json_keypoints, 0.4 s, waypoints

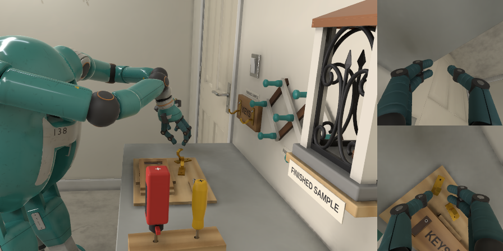R 429 261 99, 26 30 -92, 96 -21 21, 28, tips 0 -23 146, 12 22 147, -12 22 147. L 330 500 81, 23 19 -95, -94 31 -16, 28, tips 0 23 146, 12 -22 147, -12 -22 147. Base. Camera 758 -889 471, -24 94 -25, 96 26 4
{"right": {"points": [397.7, 224.6, 209.1, 406.6, 265.6, 94.2, 452.3, 255.5, 104.1], "thumb": [0.0, -23.2, 145.6], "index": [11.5, 21.7, 146.5], "middle": [-11.5, 21.7, 146.5]}, "left": {"points": [302.6, 476.3, 195.5, 307.3, 507.1, 77.1, 352.4, 492.2, 84.7], "thumb": [0.0, 23.3, 145.9], "index": [11.5, -21.9, 146.6], "middle": [-11.5, -21.9, 146.6]}, "base": [0.0, 0.0, 0.000]}

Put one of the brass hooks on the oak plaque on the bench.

{"right": {"points": [398.0, 228.6, 205.1, 410.0, 268.0, 90.5, 449.8, 259.2, 99.2], "thumb": [0.0, -18.2, 145.6], "index": [11.5, 16.7, 146.5], "middle": [-11.5, 16.7, 146.5]}, "left": {"points": [302.6, 476.5, 195.3, 307.3, 507.1, 76.9, 352.1, 492.3, 84.6], "thumb": [0.0, 23.2, 146.0], "index": [11.5, -22.1, 147.0], "middle": [-11.5, -22.1, 147.0]}, "base": [-0.2, 0.1, 0.000]}
